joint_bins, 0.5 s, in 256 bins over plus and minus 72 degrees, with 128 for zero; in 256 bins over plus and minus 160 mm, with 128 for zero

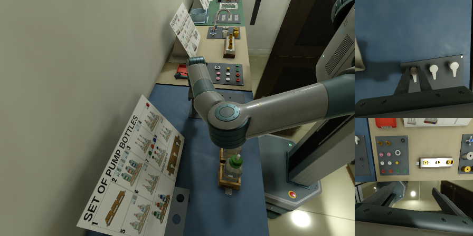R joints -16 127 20 125 -59 70 -139, 440 -382 276, 0 0 -100, 0 -100 0, 128. L joints 78 35 -89 98 -101 86 -106, 614 171 19, 0 0 -100, 17 -99 0, 25. Torso joints 695. Base. Camera 441 742 662, 28 -58 -77, -93 -36 -7

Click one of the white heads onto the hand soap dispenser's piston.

128 128 128 128 128 128 128 255 133 131 130 133 133 133 129 31 128 128 128 128
